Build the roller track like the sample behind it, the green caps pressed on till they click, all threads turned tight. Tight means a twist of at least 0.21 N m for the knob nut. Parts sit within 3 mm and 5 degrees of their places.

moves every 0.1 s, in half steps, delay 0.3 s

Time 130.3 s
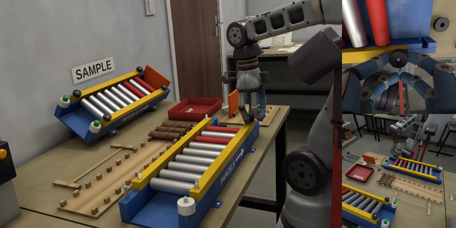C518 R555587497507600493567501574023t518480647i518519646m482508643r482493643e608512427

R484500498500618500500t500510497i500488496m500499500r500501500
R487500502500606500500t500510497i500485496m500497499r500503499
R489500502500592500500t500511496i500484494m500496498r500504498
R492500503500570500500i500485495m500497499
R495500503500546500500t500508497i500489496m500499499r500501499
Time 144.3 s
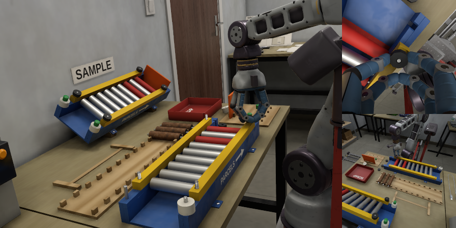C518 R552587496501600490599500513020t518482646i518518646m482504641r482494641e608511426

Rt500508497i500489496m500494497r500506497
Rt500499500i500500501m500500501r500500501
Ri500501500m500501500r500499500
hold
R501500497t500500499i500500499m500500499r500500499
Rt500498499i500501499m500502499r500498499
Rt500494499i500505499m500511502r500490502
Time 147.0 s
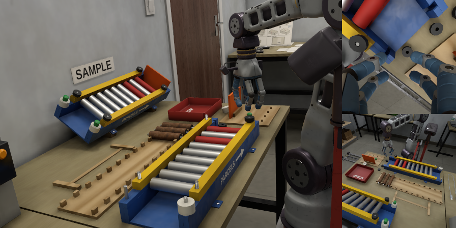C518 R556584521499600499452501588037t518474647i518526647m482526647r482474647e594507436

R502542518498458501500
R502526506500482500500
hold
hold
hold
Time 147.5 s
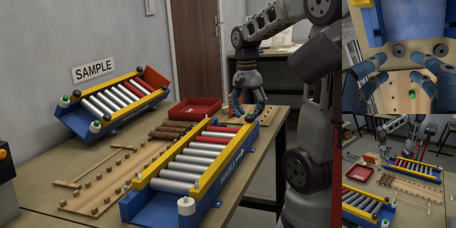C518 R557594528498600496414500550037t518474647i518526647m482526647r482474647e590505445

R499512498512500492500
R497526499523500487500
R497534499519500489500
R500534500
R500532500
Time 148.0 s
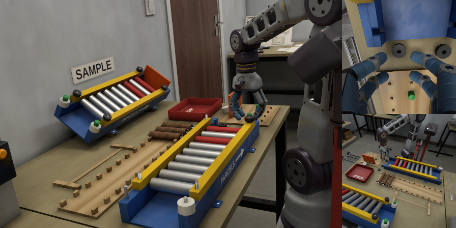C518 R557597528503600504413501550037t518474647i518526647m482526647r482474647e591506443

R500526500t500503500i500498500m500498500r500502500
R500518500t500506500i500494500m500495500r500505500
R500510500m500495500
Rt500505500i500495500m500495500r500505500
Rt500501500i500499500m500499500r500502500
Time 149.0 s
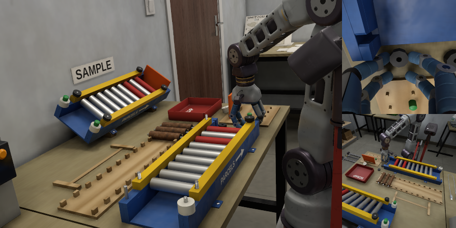C518 R557604528505600507414501550024t518481646i518521646m482509643r482490643e591505444

R481440493500464500500t500513496i500481494m500498500r500503500
R464432486500430500500t500511497i500484495m500500501r500500501
R452438482500408500500t500508497i500488496m500503501r500497501
R448452480500398500500t500507498i500490497m500505502r500495502
R445462479500396500500t500505498i500492498m500507502r500494502
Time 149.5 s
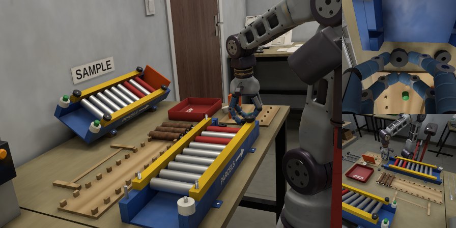C518 R553594526503600508404501528023t518481647i518520647m482506642r482493643e594506440

R447466478500394500500i500494498m500507502r500493502
R446472481498394501500t500504499i500495499m500506502
R446476481498394501500
R446480481500396500500t500507498i500490497m500498499r500502499
R446480481500394500500t500508497i500488496m500495498r500504498
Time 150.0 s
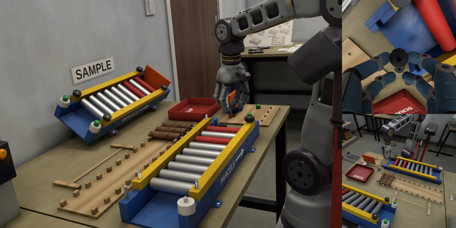C518 R539584521495600507419501441025t518480647i518521647m482514645r482485645e597506441

R446486481498394501500m500496499r500504499
R447488482498396501500t500507498i500490497r500501500
R447494483498398501500
R450502483500404500500
R462512487501426502500t500506498i500491497m500501500r500499500
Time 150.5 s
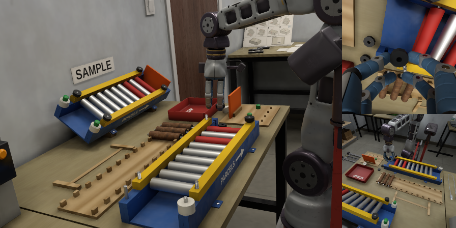C518 R526579516491600500499500400024t518481647i518521647m482511644r482488644e594505447

R477516491499452503500t500505499i500492498m500502501r500498501
R488512496498478501500i500493498m500503501r500497501
Rt500504498i500494498m500503501r500497501
R500500500m500503501r500497501
Rt500504499i500495499m500503501r500497501
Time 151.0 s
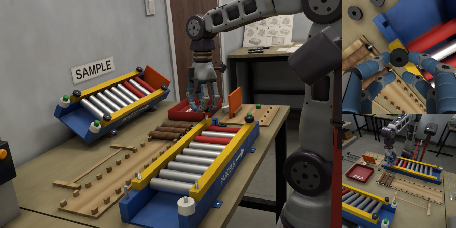C518 R517581513492600495552499415025t518480647i518521647m482513645r482486645e590505452

Rt500506498i500492497m500499499r500502499
R500504500t500510497i500487496m500493497r500507497
R499508503i500486496m500492497r500508497
R499512503
R500514500i500487496m500498500r500501500
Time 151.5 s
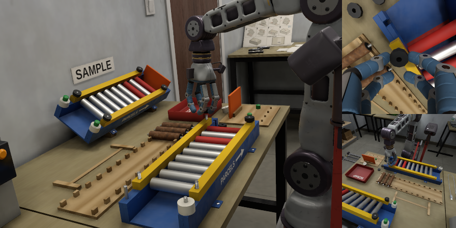C518 R517582513492600495552500415024t518480647i518521647m482513644r482486645e590505452

R502514499t500507498i500489497m500502501r500498501
R500512500t500506498i500491498m500505502r500496502
R500510500t500505499i500493498m500506502r500495502
R500508500t500504499i500494499m500505502r500495502
Rt500503499i500495498m500504501r500495501
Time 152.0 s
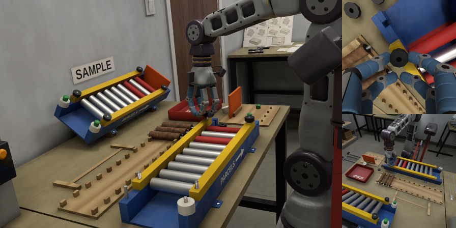C518 R517585514492600495552499415024t518480647i518521647m482510644r482489644e589505453

Ri500496499m500503501
hold
Rt500506498i500493498m500499499r500502499
Rt500509497i499488496m500494497r500507498
R498500501500514500500t500512496i499483494m500489496r500512496
R498500504500530500500t500513495i499481493m500489496r500511496
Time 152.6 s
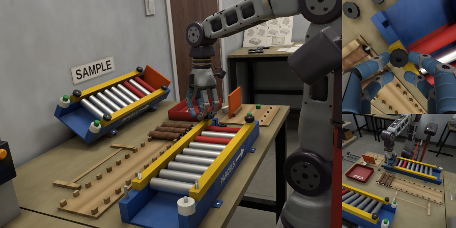C518 R517586514492600495552500415025t518480647i518521647m482516646r482483645e589505453

R497500507500554500500
R498500511500576500500t501511496i499485495m500499500r500501500
R499500513500596500500t501509497i499487496m500502501r500498501
R502500513502608499500t500507498i499489497m500504502r500496502
R505500514502614499500i499490497m500504502r500495502
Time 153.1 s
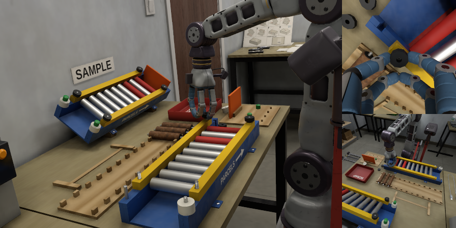C518 R516586515491600498520499402023t518481647i518520647m482506642r482493642e590505453

R507500514500616500500t500506499i499491498m500504502r500495502
R509500513500616500500i499492498m500504501r500496501
R511500509500616500500t501505498i499493498r500497501
R512502507500616500500t501504499i499494499m500503501r500497501
R515502504500618500500t500503499i499495499m500503501r500497501
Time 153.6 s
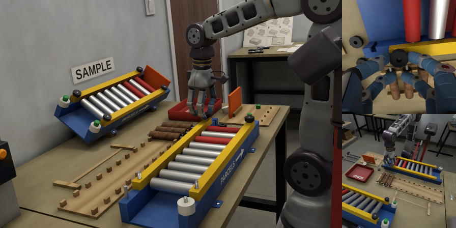C518 R518586519494600506429500429024t518481647i518521647m482511645r482487645e590505452

R516502502500618500500t500504498i499494498
R514500500500616500500i499494498r500499500
R514500495500616500500i499494499
R513500494502616499500t500507498i499490497m500496498r500504498
R512500489502616499500t500511496i499486495m500491496r500509496
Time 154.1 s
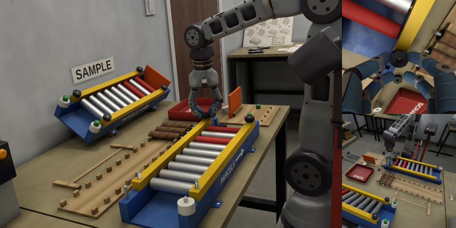C518 R522586520503600508403501523024t518480647i518521647m482515646r482484646e590505453

R509500489500616500500t500512496i499484494m500490496r500510496
R507500486500616500500i499485495r500507498
R503500486500616500500t500511497i499485495m500498500r500502500
R500500486500616500500t500509497i499487496m500501501r500499501
R497500485500616500500t500508497i499489496m500503501r500497501
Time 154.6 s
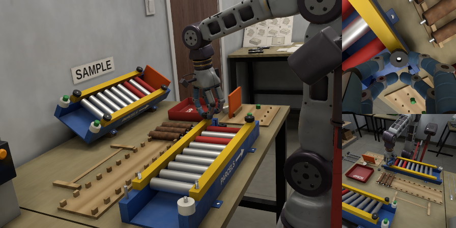C518 R525586517509600503469501595022t518481647i518520647m482507642r482492642e588505454

R495500486500618500500t501507498i499492498m500505502r500495502
R492500488500618500500t501505498i499494498m500506502r500494502
R489500491500616500500i499494499m500505502r500495502
R487500492500616500500i499495498r500496501
R487500495500616500500t500507498i499492498m500499500r500501500
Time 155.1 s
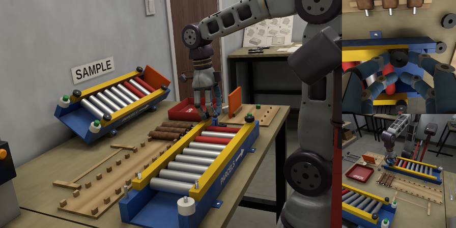C518 R524586513508599493565500576023t518481647i518520647m482511644r482488644e588505455

R486500497500614500500t500508498i499489497m500496499r500504499
R486500500500604500500t500509497i499487496m500495498r500506498
R488500501500590500500i499488496r500504498
R492500503500568500500t500507498i499490497m500501500r500499500
R495500503500546500500t500505499i499494498
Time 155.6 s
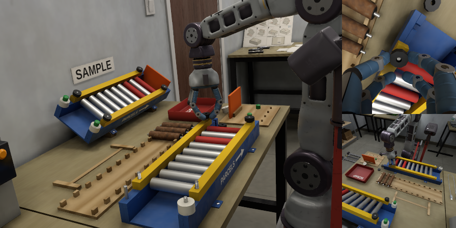C518 R520586512499599490599500488023t518481647i518520647m482510644r482489644e588505454

R500500500500510500500t500502500i500498500m500501501r500499501
R504500499502478499500t500500499i500501500
R508502497502446499500
R511502498500422500500t500500499i500501500m500501500r500499500
R514500500500402500500t500499500i500501500
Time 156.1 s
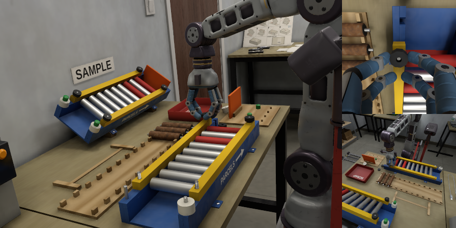C518 R519586512496600491592500462025t518480647i518521647m482511644r482488644e589505454

R516500502500390500500t500498500i500503500m500504500r500496500
R515500504500382500500t500496500i500504500m500509501r500492501
R513500508500380500500i500502499m500511501r500490501
R511500512500380500500t500499500m500509502r500492502
R509500513500382500500m500506501r500494501
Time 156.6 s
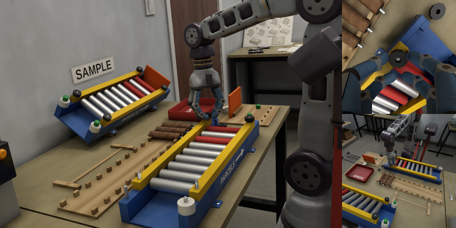C518 R523586512504600491590500544032t518476647i518524647m482514645r482485644e588505454

R505500514500382500500r500497501
R503500515500382500500
R500502514500380500500
R497500514500380500500r500499500
R493500514500382500500
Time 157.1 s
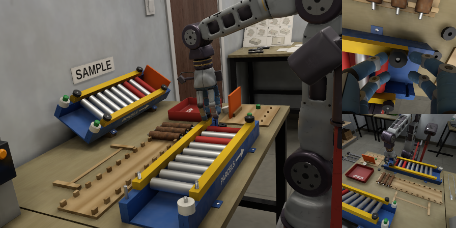C518 R525586516509600499507501600033t518475647i518525646m482524646r482476646e588505454

R490500514500382500500
R488502511500382500500
R487500506500380500500
R485500503500380500500
R484500501500380500500
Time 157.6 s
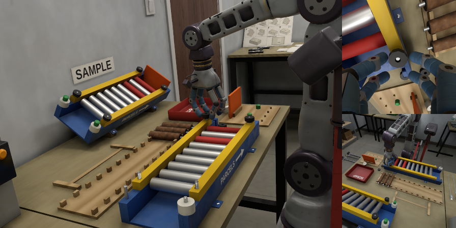C518 R523586519506600507417501556033t518475647i518525646m482524646r482476646e589505454

R484502498500382500500
R485500496500382500500
R487500492500382500500
R491500490500380500500
R491500487500380500500
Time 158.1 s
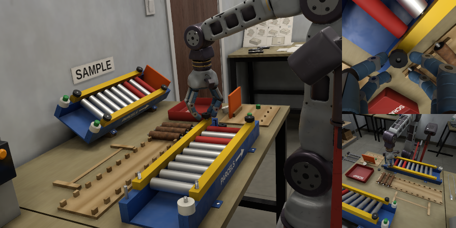C518 R519587519497600508410501456033t518475647i518525646m482524646r482475646e590505453

R493500486500382500500
R495500486500394500500
R499500488498408501500t500503499i500499500m500499500r500501500
R502500492498430501500t500506499i500496500m500496500r500504500
R501500494500452500500t500505500
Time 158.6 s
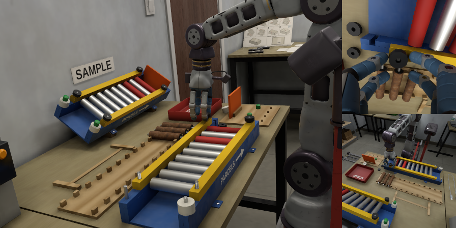C518 R516587516492600501490500401033t518475647i518525646m482524646r482475646e590505452

R502500496500474500500t500504500i500496500m500496500r500504500
R501500497t500499500i500496500m500496500r500504500
Rt500510496i500486495m500487495r500513495
Rt500520491i500473488m500474488r500526488
R500500500500504500500t500525489i500468484m500471485r500529485
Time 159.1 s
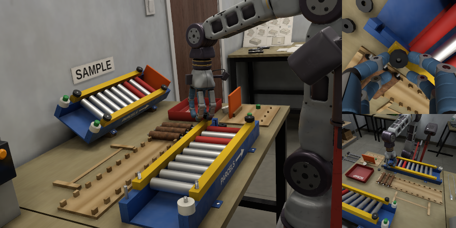C518 R517587514491600497528499404025t518479647i518521647m482519646r482480646e590505453

R499500503500516500500t500522490i500471486m500483491r500518491
R501500504500532500500t500522491i500472487m500487494r500514494
R500500507500556500500t500519493i500475489m500489496r500511496
R499500510502578499500t500518493i500477490m500491496r500509496
R501500512502598499500t500517494i500479491m500492497r500507497
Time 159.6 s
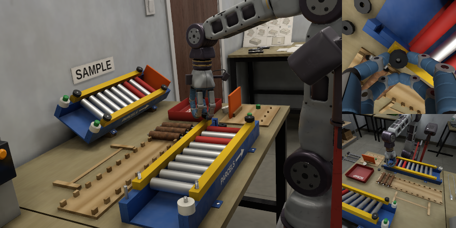C518 R517587515491600498517499402021t518481646i518518646m482505641r482494641e590505453

R505500514500610500500t500514495i500481493m500495498r500505498
R507500514500618500500t500513496i500484494m500497499r500503499
R511500512500620500500t500512496i500486495m500499499r500501499
R511500509500620500500t500510497i500487496m500501500r500499500
R514500507500618500500t500509497i500489497m500502501r500498501
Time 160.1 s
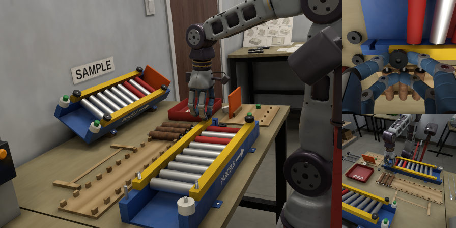C518 R517587518493600506437500422022t518481646i518519646m482506642r482494642e590505452

R515500504500618500500t500508497i500490497m500502501r500498501
R516500502500620500500m500502501r500498501
R515502497500620500500t500507498i500490497m500502501r500498501
R514502495500620500500r500498501
R512500492500620500500
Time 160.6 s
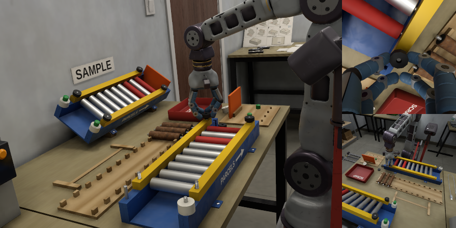C518 R521587520502600509401501515023t518481647i518520646m482508643r482491643e590505453

R510500491500620500500i500491497m500501500
R508502487500618500500i500492497r500499500
R505502487500618500500m500502500r500498500
R503500486499620498500t500507498i499493498
R500500486499620498500i499492498m500501500r500499500
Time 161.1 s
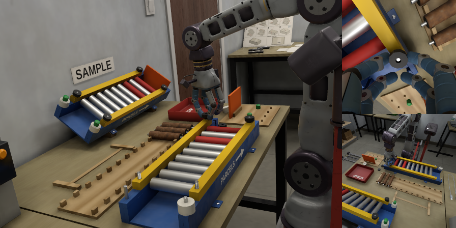C518 R524587517509600503463501593023t518480647i518519646m482510644r482490644e588505454

R497500485500620500500t501510497i499490497m500497499r500503499
R493500486502620499500t501511496i499488496m500495498r500505498
R489500488500620500500i499488496
R489502491500618500500t500510496i499488496m500498499r500502499
R488500493500620500500t500509497i499489497m500501501r500499501
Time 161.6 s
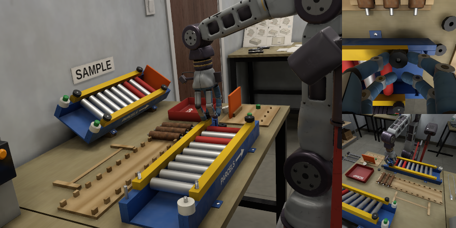C518 R524587513507600494562500578023t519480647i518519646m482509643r482490643e588505455

R485500496500618500500t500509497i499490497m500502501
R487500499500608500500i499490497
R488500501500592500500i499490497r500499501
R491500501500570500500t500508497i499491497r500498500
R494500502500546500500t500506498i499493498r500499500
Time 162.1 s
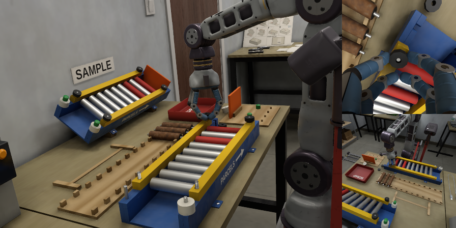C518 R520587512499600490599500488023t519480647i518519646m482509643r482491643e588505454

R500500500500510500500t500502499i500498499
R504500499500476500500t500499500i500501500r500501500
R508500497500444500500m500501500r500501500
R511500498500422500500i500501500r500499500
R513500501500402500500t500499500i500501500m500502500r500498500
